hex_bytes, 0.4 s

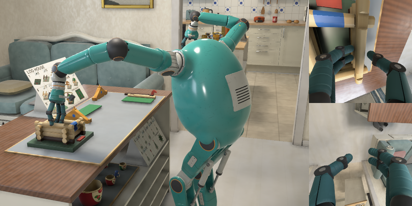R 226 383 2381, -14 95 27, -97 -19 17, 34, tips 0 -26 145, 12 25 147, -12 25 147. L -445 553 1470, -10 93 -35, -27 -36 -89, 28, tips 0 23 145, 12 -22 146, -12 -23 146. Base. Camera 669, 0 30 95, 100 1 0

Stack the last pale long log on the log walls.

800800800800800800BA980080080080080080080080080083274C5DF81F803902C1380081E8038007E28038007EB810800800800
